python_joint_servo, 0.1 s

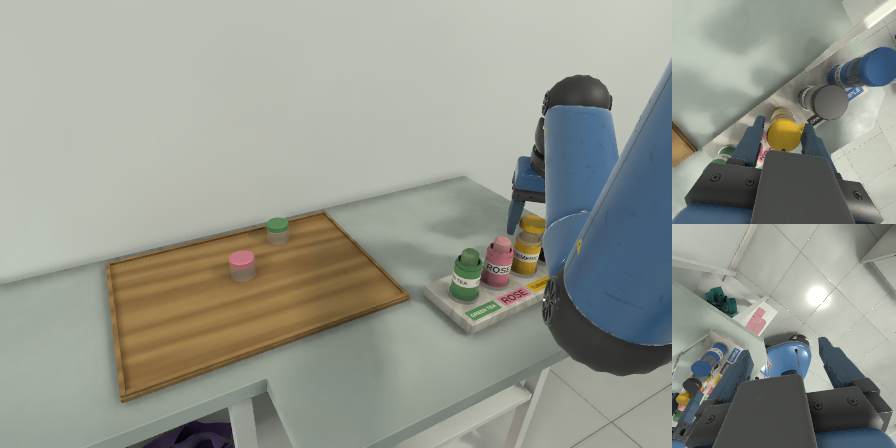R joints 0 38 77 0 -115 10, 637 -213 206, 0 0 -100, -17 -99 0, 94. L joints -12 11 102 0 -97 -1, 538 119 108, 25 -5 -97, -22 -98 0, 53. Torso joints 764. Base. Camera -103 397 475, 86 6 -51, 8 -100 1
right.servo_j([-0.004, 0.667, 1.347, 0.000, -2.012, 0.175])
right.gripper.move(0.094)
left.servo_j([-0.208, 0.183, 1.773, 0.002, -1.697, -0.010])
left.gripper.move(0.053)
torso.move(0.764)
base.move(0.000, 0.000, 0.000)

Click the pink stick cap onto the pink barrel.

right.servo_j([-0.004, 0.666, 1.348, 0.000, -2.012, 0.175])
left.servo_j([-0.209, 0.185, 1.779, 0.001, -1.704, -0.010])
